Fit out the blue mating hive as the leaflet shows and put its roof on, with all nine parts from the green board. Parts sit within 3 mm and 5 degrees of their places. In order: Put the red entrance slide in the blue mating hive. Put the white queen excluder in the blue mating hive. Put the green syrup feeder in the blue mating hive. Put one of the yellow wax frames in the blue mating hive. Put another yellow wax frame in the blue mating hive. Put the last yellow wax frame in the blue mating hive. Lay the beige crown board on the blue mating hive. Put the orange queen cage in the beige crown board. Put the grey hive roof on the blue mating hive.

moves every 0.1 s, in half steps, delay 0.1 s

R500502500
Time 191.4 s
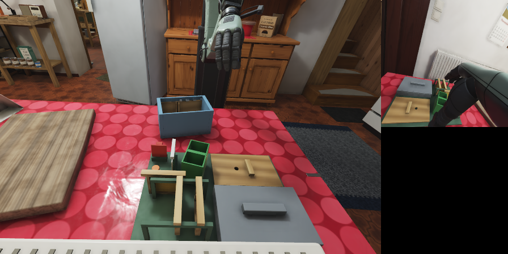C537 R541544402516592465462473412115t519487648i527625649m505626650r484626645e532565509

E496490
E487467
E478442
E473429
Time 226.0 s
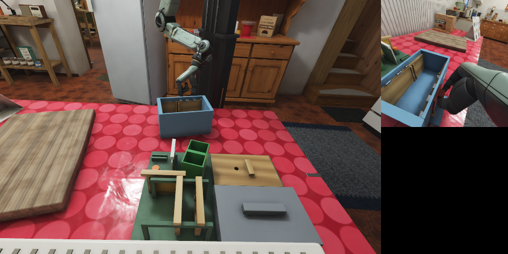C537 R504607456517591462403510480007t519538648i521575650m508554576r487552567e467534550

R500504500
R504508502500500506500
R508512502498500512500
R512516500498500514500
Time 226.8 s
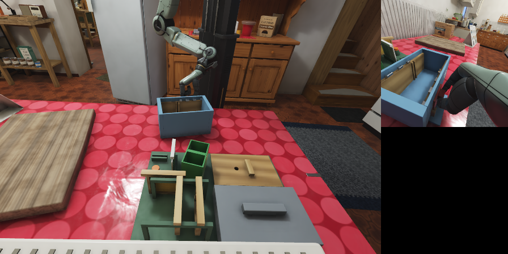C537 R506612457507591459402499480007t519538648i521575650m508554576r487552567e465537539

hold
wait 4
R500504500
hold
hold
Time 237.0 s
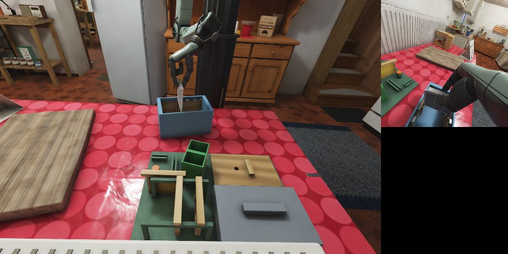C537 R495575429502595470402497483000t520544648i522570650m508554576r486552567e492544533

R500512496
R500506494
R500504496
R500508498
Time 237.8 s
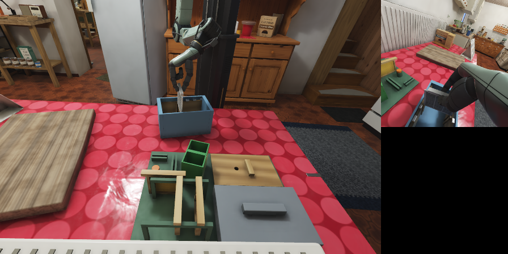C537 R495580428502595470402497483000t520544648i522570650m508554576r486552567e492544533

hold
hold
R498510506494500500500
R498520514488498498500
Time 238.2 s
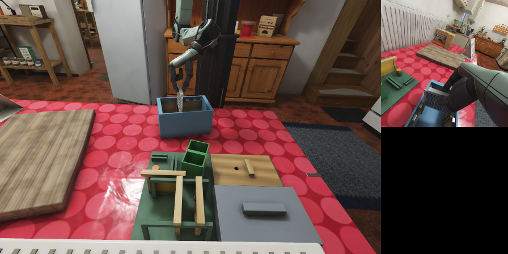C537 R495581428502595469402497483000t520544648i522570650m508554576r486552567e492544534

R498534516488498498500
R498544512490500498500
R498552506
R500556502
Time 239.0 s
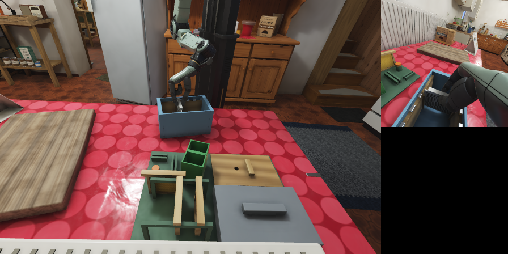C537 R494600431503592462402497483000t520544648i522570650m508554576r486552567e488542541

R500518500
hold
hold
hold
Rt501506498i501493498
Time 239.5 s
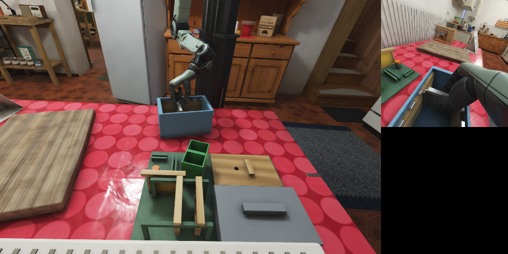C537 R494603431504592462402497483000t520544648i522570650m508554576r486552567e488542541

Rt501500500i500499500
Rt500499500i500501500
hold
Ri500501500
Rt501499500i500501500
Rt500495500i499505500m500500501r500500501
R500498500t500493500i499507500m500500502r500498505
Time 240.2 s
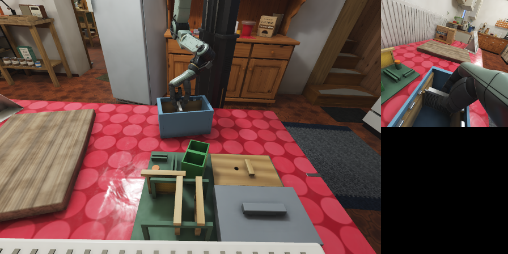C537 R494603431504592462402497483003t520541648i521572650m508554576r486552567e488542541

R500482500i499505500m500498508r500499506
R500464496500498500500m500499505r500499506
R504452484500492500500m500499508r501499506
R507450466502486502500t500499501m500500506r501498505
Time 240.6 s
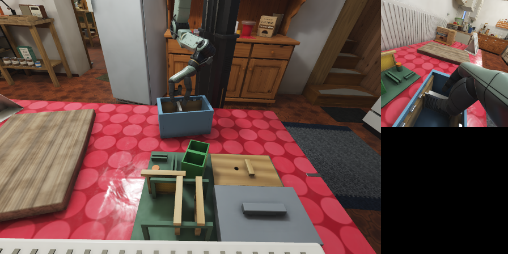C537 R494597430504592462402497481011t520535648i520578650m508553582r486550574e488542541

R514466428504470504500m499500506r500498504
R520488394508454504500
R525498377508448504500m500500502
R525502371508446504500r500500501
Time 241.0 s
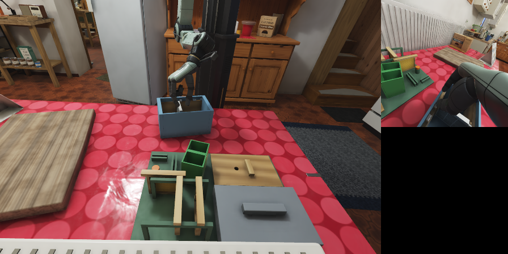C537 R498591413511594468410496456012t519534649i520578650m508552589r486548579e494545533

R525502371506444506500
R525502373506444506500
R525502375506446504500
R527502377506448504500
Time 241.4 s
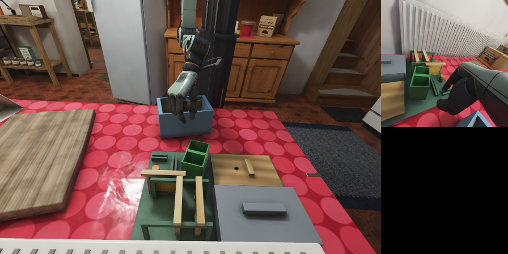C537 R504591385518596481436497423012t519534649i520578650m508552589r486548580e500547511

R524502387506452504500
R520502400506456502500
R516502424504466502500
R511502448500478502500
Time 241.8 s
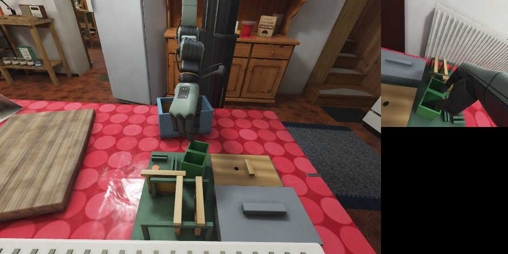C537 R509591362520598493467501406012t519534649i520578650m508552589r486548580e501542485

R507502474500490500500
hold
hold
hold
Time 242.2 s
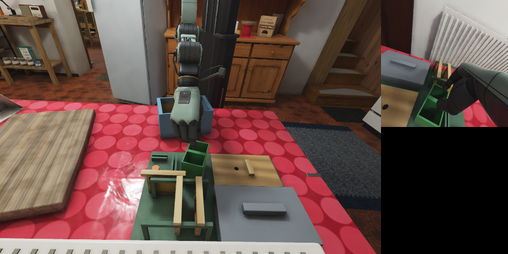C537 R510591357520598495473501404012t519534649i520578650m508552589r486548580e501540476

hold
hold
R502516500500498500500
R504530500
R502536498498500500500
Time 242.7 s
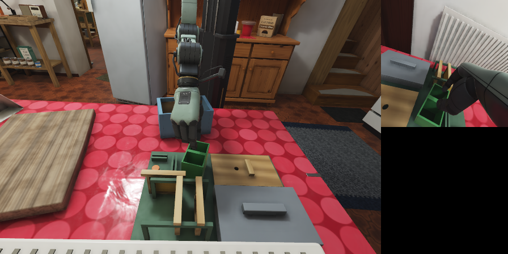C537 R511592358520598495474501403012t519534649i520578650m508552589r486548580e501540477

R502534498
R502534500
R502534500
R502532500
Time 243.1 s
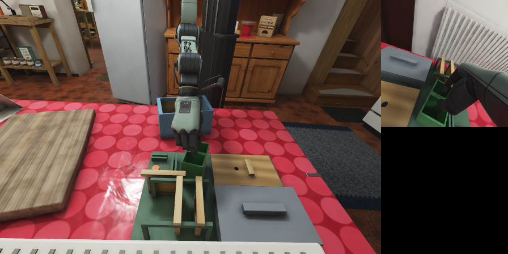C537 R511600357520598495474500403012t519534649i520578650m508552589r486548580e501540477

R502528500
R502516500
R500506500
hold
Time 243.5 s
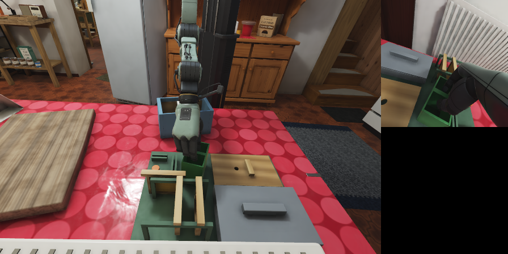C537 R512605357520598495474500403012t519534649i520578650m508552589r486548580e501539476

hold
R500502500
Rt500503500i500498500
Rt500506500i501495500
Rt500506500
Rt500506500i501495500
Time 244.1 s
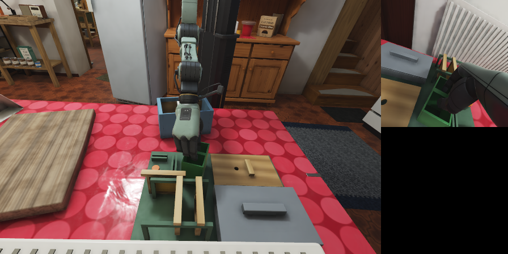C537 R512605357520598494474500403006t520538649i521575650m508552589r486548580e501539476

Rt500505500i500495500
Rt500506499i500495500
Rt500500499i500495500
Rt500505499i500497499
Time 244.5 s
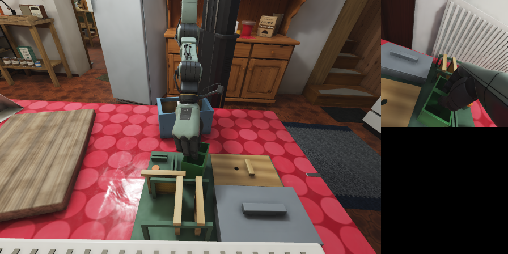C537 R512605357520598494474500403000t520542649i521570651m508552590r486548580e501539476

Rt501513496i502490496m500500497r500501497
Rt502520494i503484494m500499496r500500496
R500498500t502521493i503482493
R500480500m500500496r500500497
R500456500m500500496r500500497
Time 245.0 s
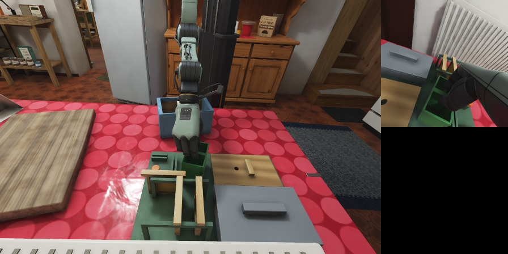C537 R512605357520598495474500403000t519544649i522569650m508551586r486548576e501539476

R498428506500498500500m500500496r500500497
R492406518500496500500m500500496r500501497
R481402540502492500500m500500496r500501497
R475408563504488500500
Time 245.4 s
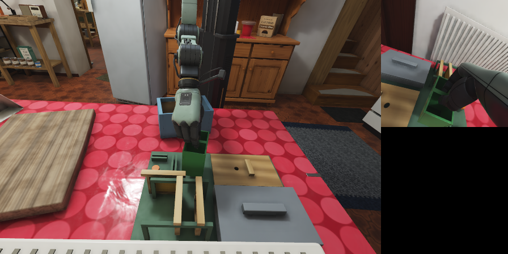C537 R511590359520598494475499403000t519544649i521569650m508552581r486549572e500540479

R464430585506484500500m500501497r500501497
R458450599506480498500
R454468609508480498500
R454476611508480500500t504519493m500501499r500502498
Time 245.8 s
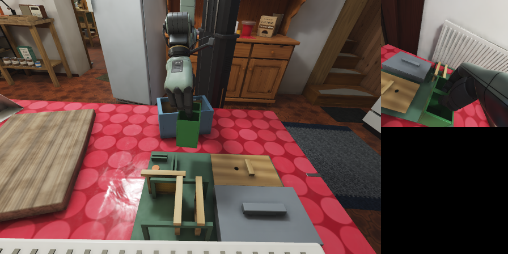C537 R503574377520598498486501401000t519544649i521569650m508553577r486550569e498544490

R454478611508478500500
R454478611508478500500
R454480611508480500500
R454482609508480500500
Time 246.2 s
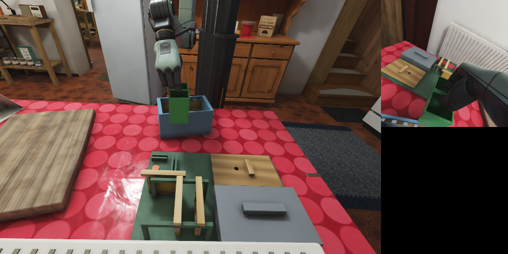C537 R493568401520598505501505400000t519544649i521569650m508554576r486552567e497546505

R460494597508480500500
R468510579506484500500
R481526548506490500500
R492534520
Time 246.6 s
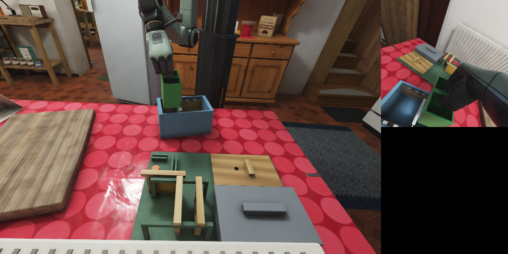C537 R484566422519598511514508401000t519545648i521569650m508554576r486552567e500547515

R496524504
R498510502
hold
hold
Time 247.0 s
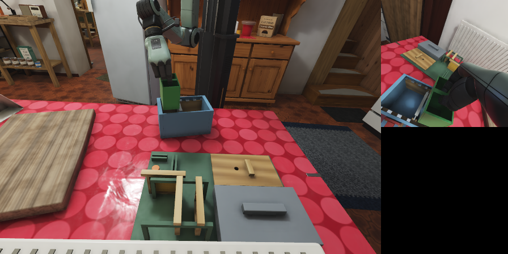C537 R483571425518597513516510402000t519544648i521569650m508554576r486552567e501547516

hold
hold
R500500502498502498500
R500502504494506498500
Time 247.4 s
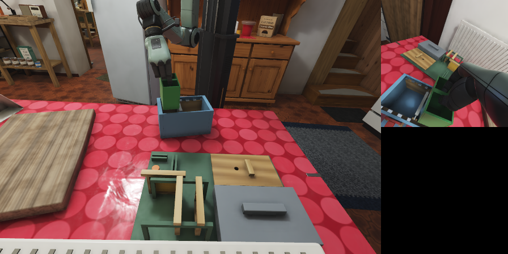C537 R483570425518597513516510402000t519544648i521569650m508554576r486552567e501547516

R500510504
R500520502
R500526500
R500526500
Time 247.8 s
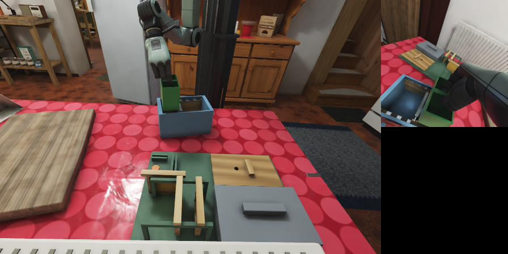C537 R483572426519598510513507401000t519544648i521569650m508554576r486552567e503546519

R498522500
R496520500t505518494i503481493
R496516498
R498512498
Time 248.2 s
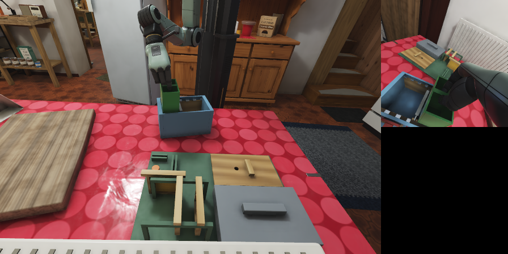C537 R483577426520598510513508401000t519544649i521569650m508554576r486552567e504546521

R500506496
R500504494
R500504496
R500506500
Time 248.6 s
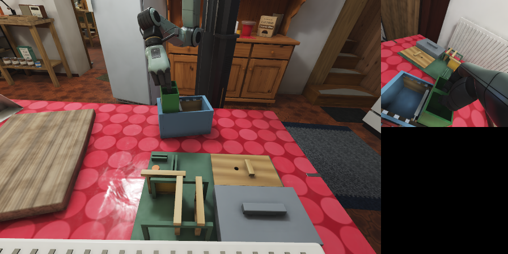C537 R483579425519598510513508401000t519544649i521569650m508554576r486552567e504546520

R500514502
R500518502
R500512500
R500504500
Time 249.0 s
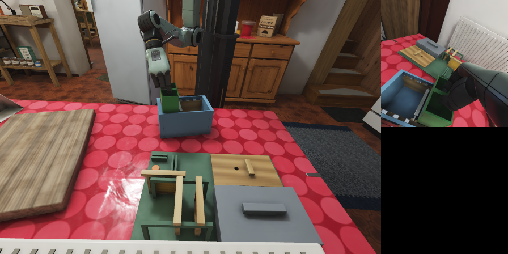C537 R483581425520598510513508401000t519544649i521569650m508554576r486552567e504546521

R500502500
hold
R500502502498500500500
R500508506492498498500
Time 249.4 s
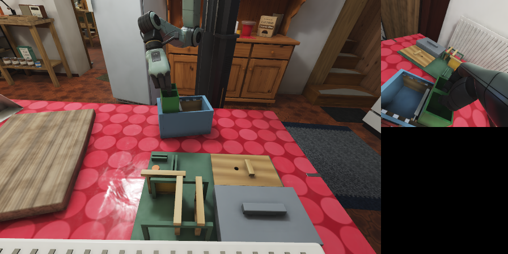C537 R483582425519598510513507401000t519544649i521569650m508554576r486552567e504546521

R498518512488498498500
R498530514488498498500
R498540512490498500500
R500550508494500500500
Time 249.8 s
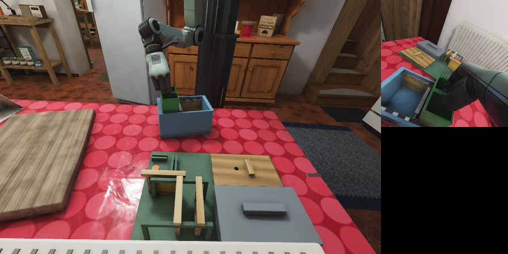C537 R482586427521598502515499401000t520544649i521569650m508554576r486552567e507546525

R500556502
R500558500
R500556500
R500544500
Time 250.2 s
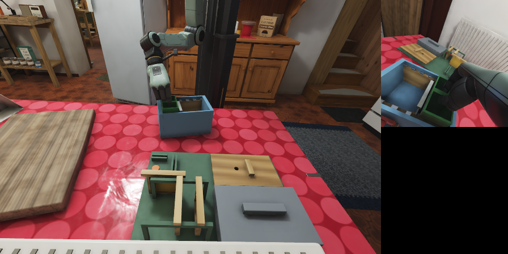C537 R482599427521598501515498401000t520544649i521569650m508554576r486552567e509545527

R500530500
R500516502
hold
R500502500
